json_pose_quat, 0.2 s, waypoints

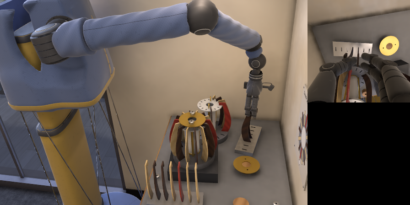R 866 54 204, -3 -5 -100, -30 -95 5, 11, tips 0 -17 176, 15 16 178, -15 16 178. Base. Camera 677 -1302 1071, -19 84 -51, 98 16 -10
{"arm": {"position": [0.866, 0.054, 0.204], "rotation": [0.025, 0.988, -0.154, -0.011], "gripper": 0.011, "thumb": [0.000, -0.017, 0.176], "index": [0.015, 0.016, 0.178], "middle": [-0.015, 0.016, 0.178]}, "base": [0.000, 0.000, 0.000]}

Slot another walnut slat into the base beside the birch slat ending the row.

{"arm": {"position": [0.866, 0.054, 0.203], "rotation": [0.026, 0.988, -0.154, -0.006], "gripper": 0.003, "thumb": [0.000, -0.013, 0.176], "index": [0.015, 0.012, 0.178], "middle": [-0.015, 0.012, 0.178]}}
